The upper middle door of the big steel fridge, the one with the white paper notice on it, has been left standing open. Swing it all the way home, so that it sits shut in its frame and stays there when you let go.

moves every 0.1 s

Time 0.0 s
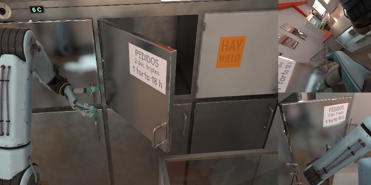C532 R455657476599510503500529404096t515488623i521606624m504606625r487607622l472604602e408580436

R499499499
R500499499502501500500
R501498499505503500500
R503498499509506500500
R505497498513509500500
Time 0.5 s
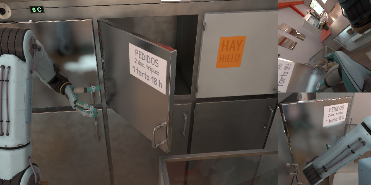C532 R455656476599511501497533406096t515488623i521606624m504606625r487607622l472604602e409579435

R506497497515510500500
R507496497517512500500
R507496497518512500500
R507495497519512500500
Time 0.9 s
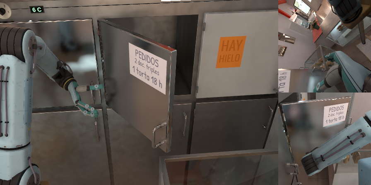C532 R458655475599512489485551415096t515488623i521606624m504606625r487607622l472604602e410578433

R507495497519512500500
R507495497519512500500
R507496497519512500500
R507496496519513500500
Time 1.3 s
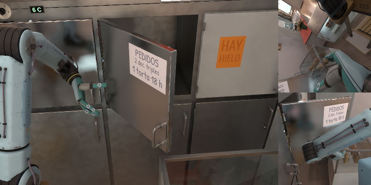C532 R460654473596516478473569432096t515488623i521606624m504606625r487607622l472604602e411576428

R507495496519513500500
R507495497519512500500
R507495496519512500500
R507495496519512500500
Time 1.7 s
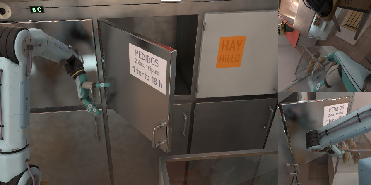C532 R463653472592522468464582455096t515488623i521606624m504606625r487607622l472604602e411575423

R507495496519512500500
R507495497518512500500
R507495497518512501500
R507494496519512501500
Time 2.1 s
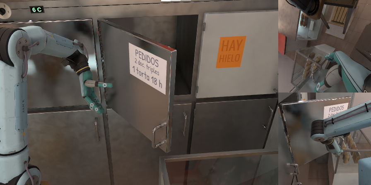C532 R465652471587530461459588477096t515488623i521606624m504606625r487607622l472604602e411573417

R508494496519512500500
R508494495519513500500
R508495496519513500500
R507495496519512500500
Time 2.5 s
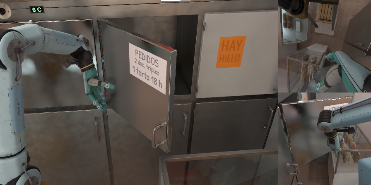C532 R468651469580541456457590507096t515488623i521606624m504606625r487607622l472604602e410571410

R507495496519512500500
R507494495519512500500
R507494495519512500500
R507495495519512500500
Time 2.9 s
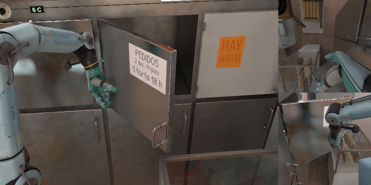C532 R470650468574551455459586531096t515488623i521606624m504606625r487607622l472604602e408570403

R508495495518512500500
R508495495518512500500
R507494496519513500500
R507495495519513500500
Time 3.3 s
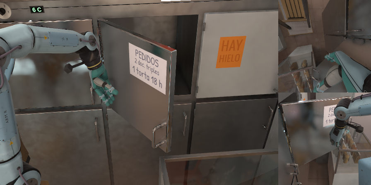C532 R473648467566562457467575557096t515488623i521606624m504606625r487607622l472604602e405569396

R507494495519512500500
R508495495519512500500
R508495495519512500500
R508495496519512500500
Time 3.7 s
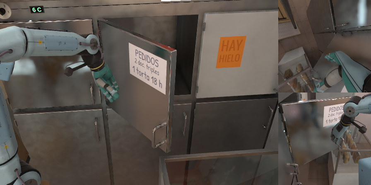C532 R476647465559572463477559577096t515488623i521606624m504606625r487607622l472604602e402568389

R507495496519512500500
R507495495519512500500
R508495495518513500500
R508495495518513500500
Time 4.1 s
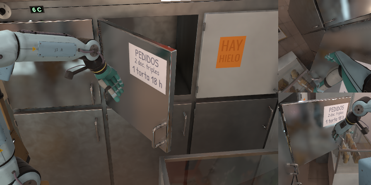C532 R479646464554579472489540591096t515488623i521606624m504606625r487607622l472604602e398569383

R508495495519513500500
R507495495519512500500
R507495496519512500500
R508496496518512499500
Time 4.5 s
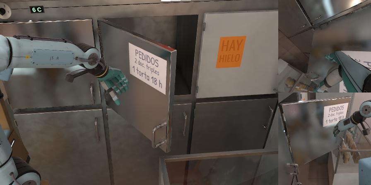C532 R481645463550584481502521598096t515488623i521606624m504606625r487607622l472604602e394569378

R508496496517512499500
R507496496516510500500
R505497497513508500500
R503498498510506500500
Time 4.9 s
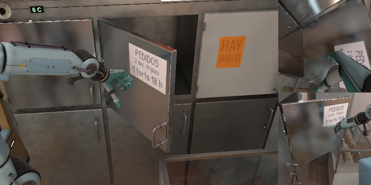C532 R484644462548587492515500599096t515488623i521606624m504606625r487607622l472604602e392570375

R502498499506505500500
hold
hold
R499500500
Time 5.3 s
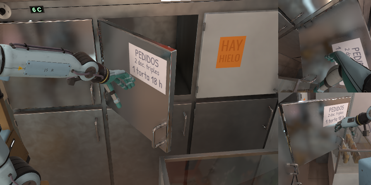C532 R485643462548588496521493598096t515488623i521606624m504606625r487607622l472604602e391570374

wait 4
R499499500
hold
hold
R506499503
R513498507
R523498512501499500500
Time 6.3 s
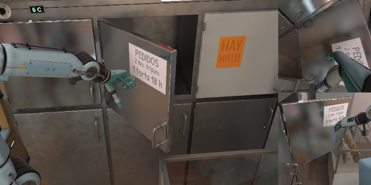C532 R486643463548588496521493598096t515488623i521606624m504606625r487607622l472604602e393570375

R529498517
R537500522502497500500
R542500528504495500500
R547501534505494500500
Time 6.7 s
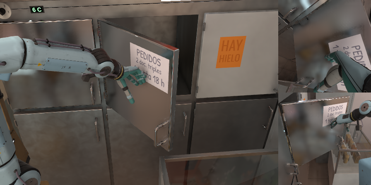C532 R498643470547588500517491598096t515488623i521606624m504606625r488605622l473603603e403568384

R549501540506494500500
R548500545506493500500r499502500
R545500548506493500500
R540501552506493500500r499503499e534516560
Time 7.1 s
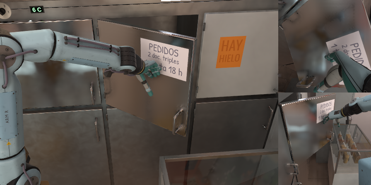C532 R515644486546588509509485598096t515488623i521606624m504606625r488606622l472604602e415571406

R535502554507493500500e533519555
R529502555507493500500r499502499
R525501553506493500500
R519501551505494500500
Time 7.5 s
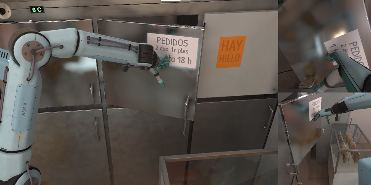C532 R526644505544588519501478598096t515488623i521606624m504606625r487607621l472604602e426578424

R515501548505494500500
R511502544505495500500
R508501540505495500500r500499500
R506501535504496500500
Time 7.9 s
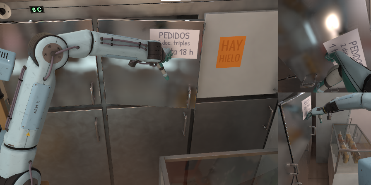C532 R530645522542587526495473596096t515488623i521606624m504606625r487608621l472604602e434584434

R504501530503496500500
R502500525503497500500e509512516
R501500521503498500500
R500500517502498500500
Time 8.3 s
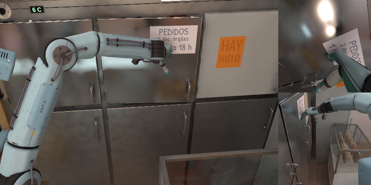C532 R531646532541586531491470595096t515488623i521606624m504606625r487607621l472604602e438589439

R499499514502498500500
R499500508
hold
hold
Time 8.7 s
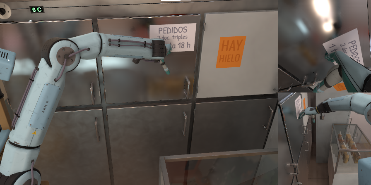C532 R531646536540585533490468594096t515488623i521606624m504606625r487607621l472604602e439590441

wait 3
R499498498
hold
R499498498
hold
hold
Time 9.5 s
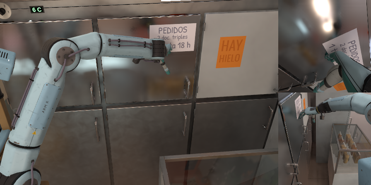C532 R531646536540585533490468594096t515488623i521606624m504606625r487607621l472604602e439590441

R502498488499501500500
R505497474
R509496457498502500500
R511496448498503501500
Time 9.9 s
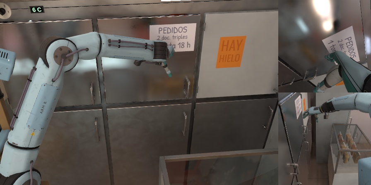C532 R534645526541586531491470595096t515488623i521606624m504606625r487607621l472604602e439588437

R511496449e497488480
R510497456498502501500
R505498473499501500500
R502499486499501500500
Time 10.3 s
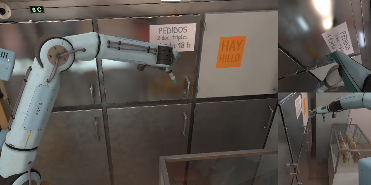C532 R537645512541587529494471596096t515488623i521606624m504606625r487607621l472604602e438584431

hold
R499498499
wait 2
R499499500
hold
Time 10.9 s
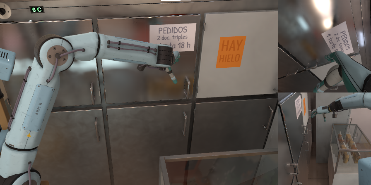C532 R538645512541587528494472596096t515488623i521606624m504606625r487607621l472604602e438584431

R499499501
hold
hold
hold
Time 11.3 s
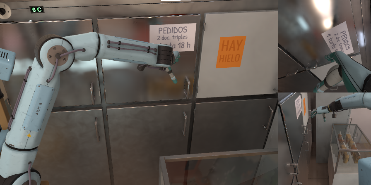C532 R538645512541587528494472596096t515488623i521606624m504606625r487607621l472604602e438584431

hold
hold
hold
hold
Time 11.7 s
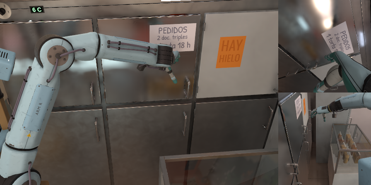C532 R538645512541587528494472596096t515488623i521606624m504606625r487607621l472604602e438584431

hold
hold
hold
hold
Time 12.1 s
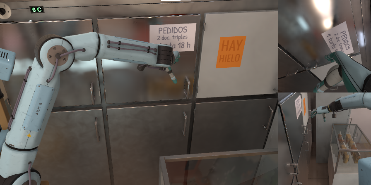C532 R538645512541587528494472596096t515488623i521606624m504606625r487607621l472604602e438584431

done
